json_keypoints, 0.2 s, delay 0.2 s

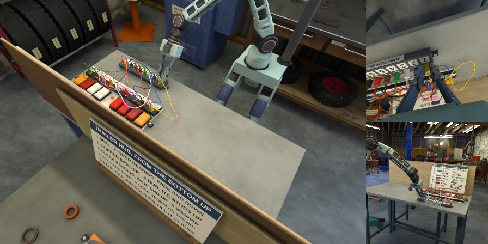R 499 -353 61, 59 -1 -81, 3 100 0, 17. Base. Camera 1153 202 836, -50 -31 -81, -56 83 3
{"arm": {"points": [428.1, -351.3, 157.6, 498.0, -371.8, 60.4, 499.2, -334.4, 60.6]}, "base": [0.0, 0.0, 0.000]}

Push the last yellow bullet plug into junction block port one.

{"arm": {"points": [424.1, -350.8, 168.0, 494.8, -373.7, 71.5, 496.1, -332.1, 71.5]}, "base": [0.0, -0.2, 0.000]}
